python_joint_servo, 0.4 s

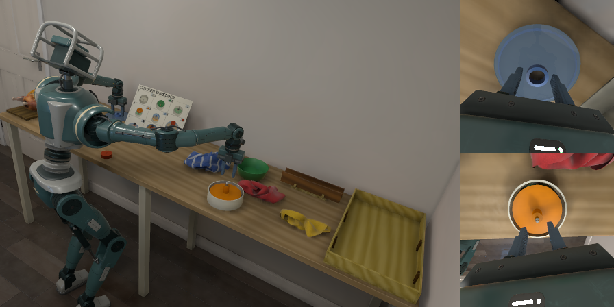R joints 107 68 -110 57 -82 90 -38, 469 -590 150, -1 0 -100, 44 -90 0, 40. L joints 92 50 -120 46 -69 71 -159, 542 521 23, 1 1 -100, 50 -87 0, 58. Torso joints 408. Base. Camera -538 -1460 941, 67 58 -46, 70 -70 13
right.servo_j([1.866, 1.179, -1.921, 0.988, -1.438, 1.577, -0.671])
right.gripper.move(0.040)
left.servo_j([1.608, 0.881, -2.096, 0.794, -1.197, 1.236, -2.774])
left.gripper.move(0.058)
torso.move(0.408)
base.move(0.000, 0.000, 0.000)

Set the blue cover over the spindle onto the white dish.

left.servo_j([1.602, 0.873, -2.092, 0.773, -1.188, 1.247, -2.787])
left.gripper.move(0.018)
